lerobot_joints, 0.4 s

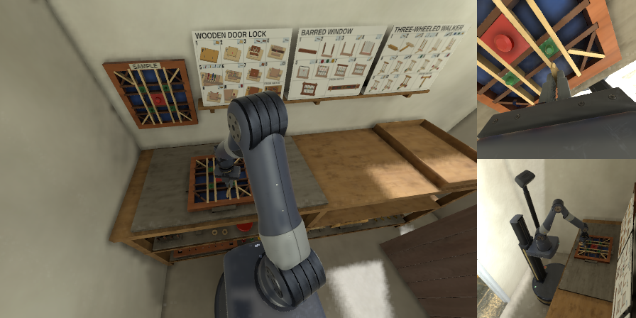R joints -18 42 95 -3 47 39, 453 121 99, -6 -5 -100, -33 -94 7, 7. Torso joints 545. Base. Head -8 48. Camera 19 142 769, 66 -10 -74, -15 -99 0
{"j1.pos": -18.1, "j2.pos": 42.2, "j3.pos": 95.3, "j4.pos": -2.5, "j5.pos": 46.8, "j6.pos": 39.1, "grip.pos": 6, "t1.pos": 544.9, "forward.pos": 0.0, "left.pos": 0.0, "turn_left.pos": 0.0, "pan.pos": -8.5, "tilt.pos": 47.9}

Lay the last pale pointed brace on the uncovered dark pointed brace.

{"j1.pos": -29.7, "j2.pos": 48.4, "j3.pos": 83.5, "j4.pos": 2.4, "j5.pos": 55.3, "j6.pos": 66.6, "grip.pos": 0, "t1.pos": 544.8, "forward.pos": 0.0, "left.pos": -0.1, "turn_left.pos": 0.0, "pan.pos": -8.5, "tilt.pos": 47.9}
